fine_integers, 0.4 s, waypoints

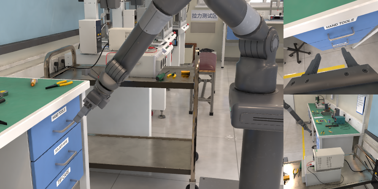R 668 237 114, 63 1 -77, 0 -100 -1, 69. Camera 200 1349 520, 21 -94 -27, -98 -21 0
66770,23724,11419,-29523,-29,-10543,6935

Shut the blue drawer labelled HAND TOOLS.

61750,23812,13591,-29645,51,-10454,10985
